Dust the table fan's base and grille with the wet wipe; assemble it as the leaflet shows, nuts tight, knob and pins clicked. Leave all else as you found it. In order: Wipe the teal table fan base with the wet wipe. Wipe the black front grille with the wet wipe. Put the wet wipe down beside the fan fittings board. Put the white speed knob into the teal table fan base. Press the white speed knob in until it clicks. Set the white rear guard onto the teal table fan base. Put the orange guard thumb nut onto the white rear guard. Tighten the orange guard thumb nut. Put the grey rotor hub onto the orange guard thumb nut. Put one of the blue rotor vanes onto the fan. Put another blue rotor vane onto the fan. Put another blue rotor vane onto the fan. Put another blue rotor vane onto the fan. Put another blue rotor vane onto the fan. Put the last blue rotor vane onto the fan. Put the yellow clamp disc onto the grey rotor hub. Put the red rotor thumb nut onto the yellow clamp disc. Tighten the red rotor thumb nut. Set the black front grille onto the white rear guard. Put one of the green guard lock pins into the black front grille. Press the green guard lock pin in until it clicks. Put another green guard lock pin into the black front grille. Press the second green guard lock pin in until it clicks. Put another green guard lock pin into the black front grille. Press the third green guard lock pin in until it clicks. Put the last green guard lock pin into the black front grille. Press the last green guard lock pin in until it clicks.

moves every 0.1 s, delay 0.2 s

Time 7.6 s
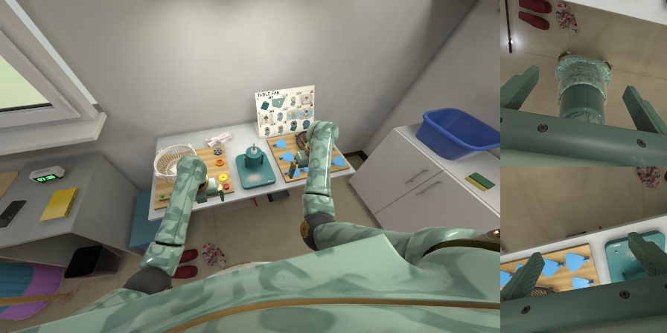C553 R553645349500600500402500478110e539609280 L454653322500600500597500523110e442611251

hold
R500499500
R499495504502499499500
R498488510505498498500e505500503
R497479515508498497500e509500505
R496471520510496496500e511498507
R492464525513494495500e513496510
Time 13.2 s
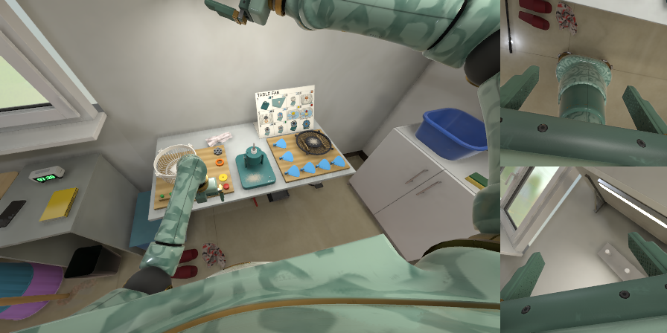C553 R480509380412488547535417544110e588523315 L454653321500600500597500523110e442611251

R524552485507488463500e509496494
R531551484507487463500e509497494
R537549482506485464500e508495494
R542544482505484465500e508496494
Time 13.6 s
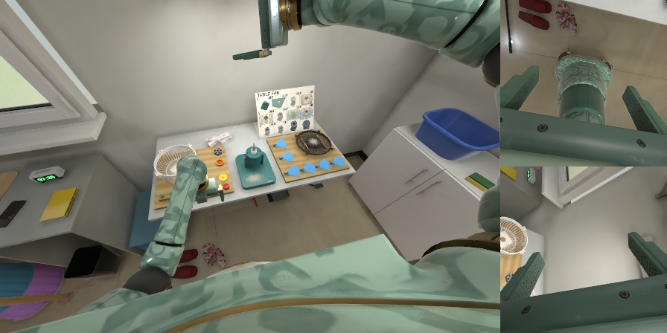C553 R488534374414537534474409532110e593522312 L454653322500600500597500523110e442611251

R546539482504483467500e507495494
R550534483503482468500e507496494
R552528484502481470500e506498495
R552523485501481472500e506498495
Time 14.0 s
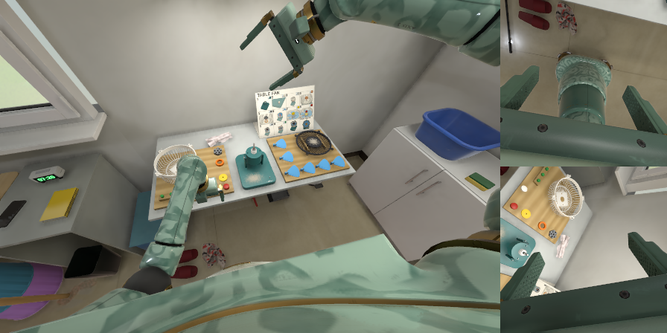C553 R506553366435573520427432513110e597521309 L454653322500600500597500523110e442611251

R551518486500483475500e505498496
R548513488499484477500e504499497
R545509490499484479500
R540505492499485481500
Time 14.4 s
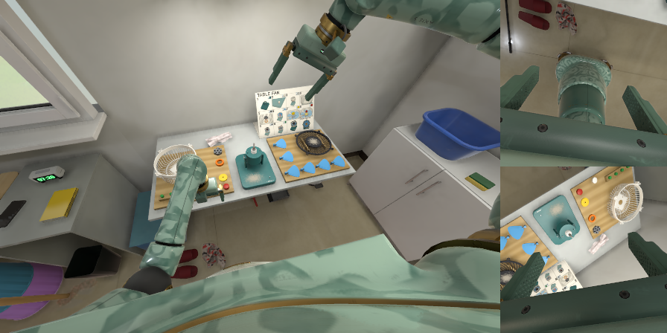C553 R526561361461592510408462492110e600520307 L454653322500600500597500523110e442611251

R536503493498487484500
R530501494498489486500
R525500496499491489500e502501499
R518499497499493492500
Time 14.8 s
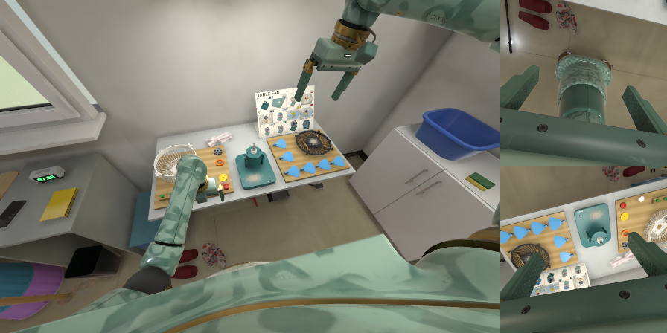C553 R543565357486599502405488471110e602519306 L454653322500600500597500523110e442611251

R512500498499496495500
R506500499500498497500
hold
R500499500500500499500
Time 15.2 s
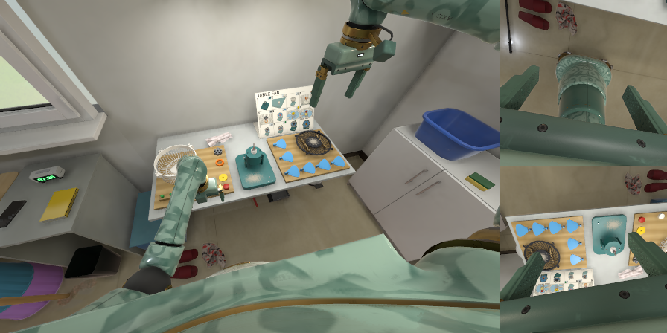C553 R552565356499600500408499461110e603520305 L454653322500600500597500523110e442611251

R500499500
hold
hold
hold
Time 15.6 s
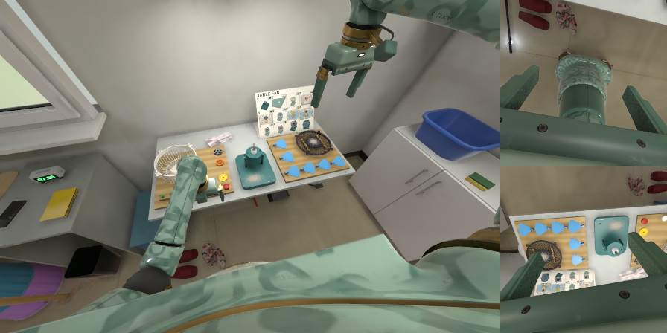C553 R552565356500600500408500461110e603520305 L454653322500600500597500523110e442611251

Le495501501
Le486500503
Le483499503
hold
hold
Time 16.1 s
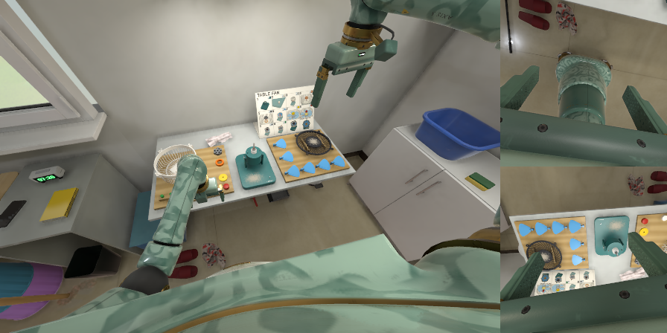C553 R552565356500600500408500461110e602519305 L454653322500600501597500523110e437611252

hold
hold
B501499501
B504496504
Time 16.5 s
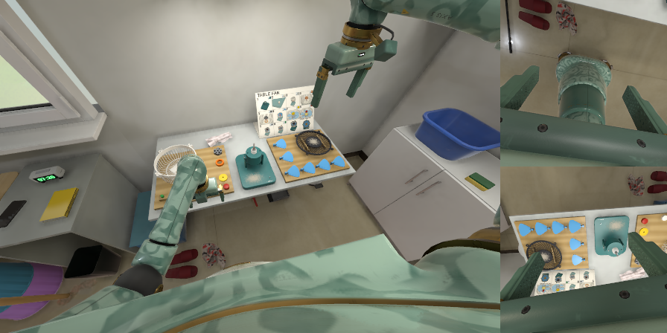C553 R552565356500600500408500461110e602519305 L454653322500600501597500523110e437611252

B507493508
B510491511
B513488514
B516486517
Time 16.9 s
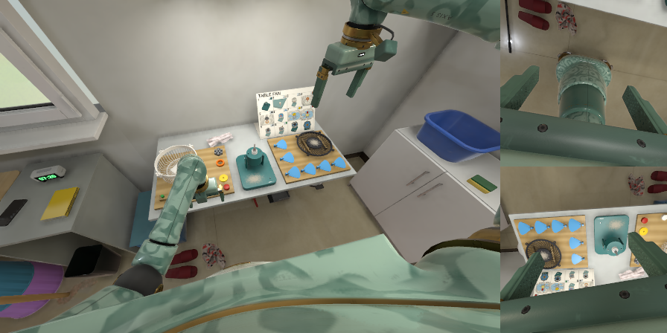C553 R552565356500600500408500461110e603519306 L454653322500600501597499523110e437611252

B518483520
B521481522
B523479524
B525477526
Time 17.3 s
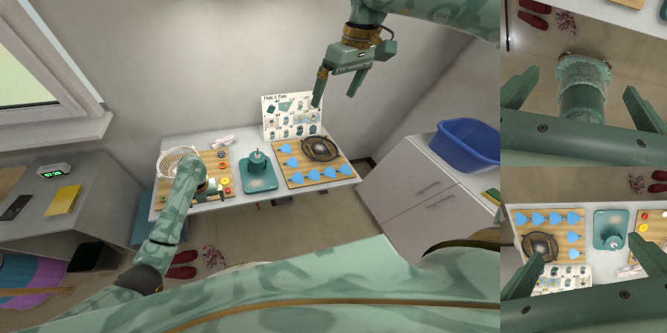C553 R552565356500600500408500461110e603519305 L454653322500600501597500523110e437611252

B526476528
B528475530
B529474531
B530473532
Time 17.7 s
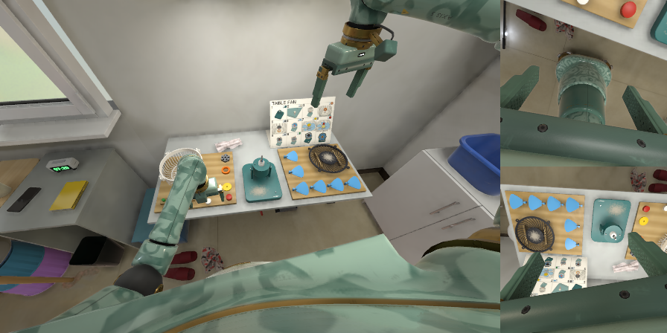C553 R552565356500600500408500461110e602519305 L454653322500600501597500523110e437611252

B531472532
B531472533
B531472533
B530473532
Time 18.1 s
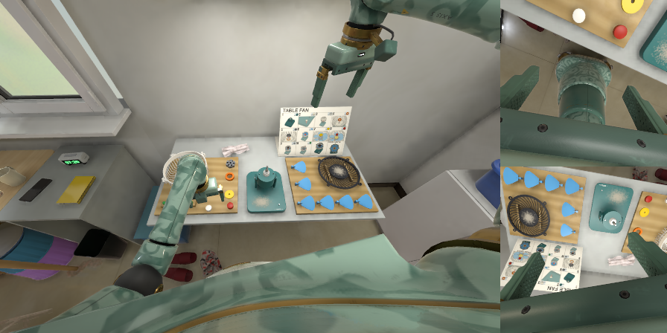C553 R552565356500600500408500461110e603519308 L454653322500600501597500523110e438611253

B530474531
B529474530
B528475529
B525477528
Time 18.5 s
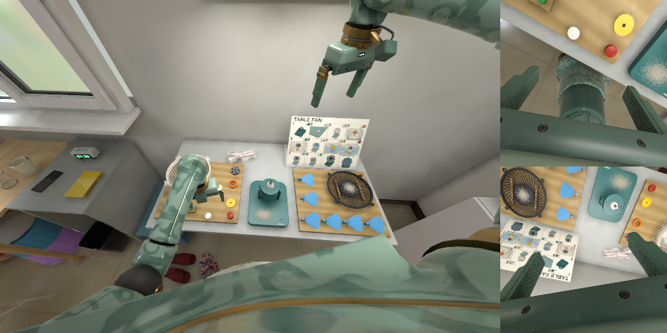C553 R552565356500600500408500461110e603519308 L454653322500600501597500523110e438611253

B523479526
B521480523
B520482520
B517485517
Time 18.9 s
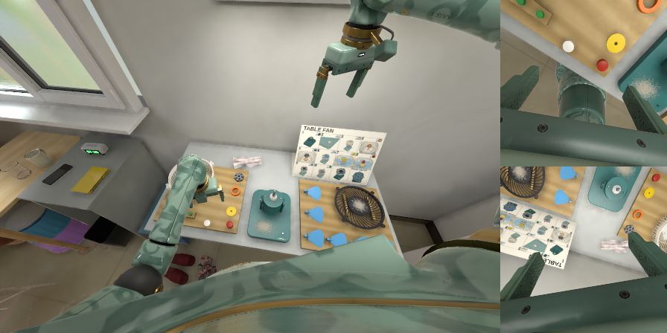C553 R552565356500600500408500461110e602519305 L454653321500600500597500523110e437611251

B514487515
B511489512
B508492509
B505496505
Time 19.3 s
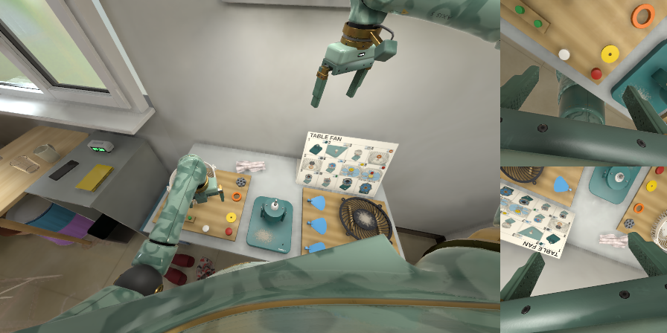C553 R552565356500600500408500461110e602519306 L454653321500600500597500523110e437611252

hold
hold
hold
hold
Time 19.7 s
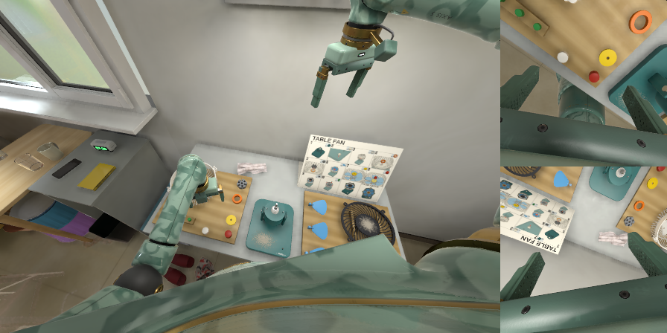C553 R552565356500600500408500461110e602519305 L454653321500600500597500523110e437611251

hold
hold
hold
hold
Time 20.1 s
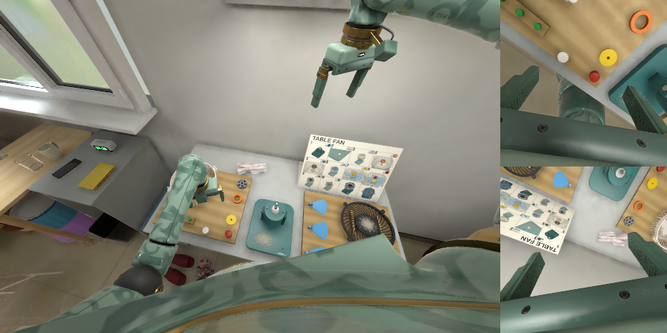C553 R552565356500600500408500461110e602519305 L454653322500600501597500523110e437611252

hold
hold
hold
L500498502501501500500
L501493507502504500500
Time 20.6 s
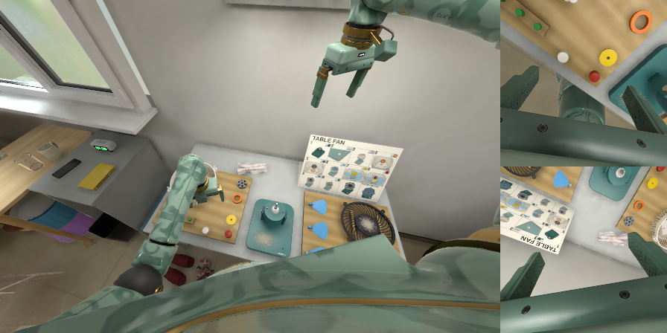C553 R552565356500600500408500461110e602519305 L454653322500600500597500523110e437611252

L501486514504507500500e489494512
L502479521505511499500e482490518
L502473525507515500500e478486523
L502467527508518500500e474482527
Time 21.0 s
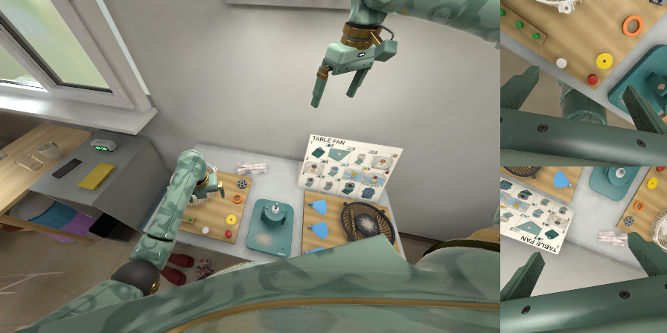C553 R552565356500600500408500461110e602520305 L454649326500600505599499515110e435610254

L500462528507520501500e470476530
L497459526506522503500e467469532
L493459522505523504500e464462531
L488459518503523505500e461456529
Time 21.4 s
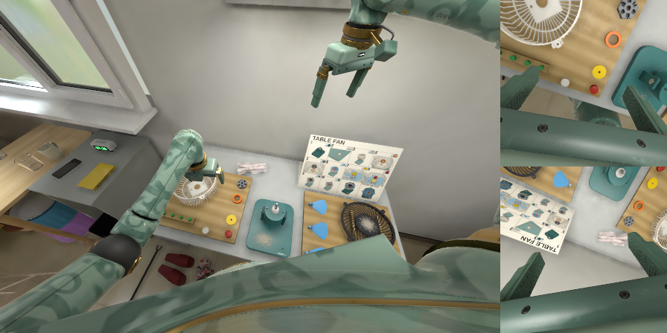C553 R552565356500600500408500461110e602519305 L455634338502599515599500487110e424602266

L481458513501522506500e460450526
L474459507499520507500e460446520
L468460503497517507500e461442514
L463461498495514506500e463440508
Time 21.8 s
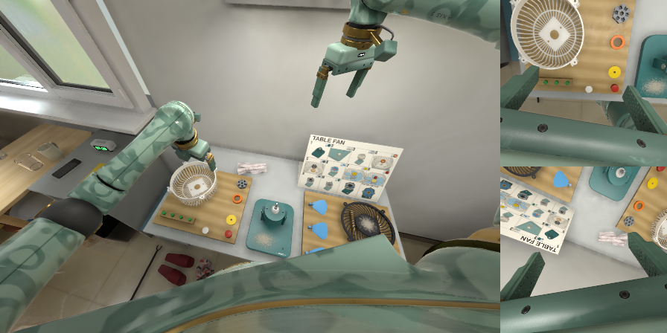C553 R552565356500600500408500461110e602519305 L447614345497598519587511452110e404578280

L459461494493510505500e466440501
L458461490493507503500e468442494
L459463487493504501500e472447489
L461465484493502500500e475452484
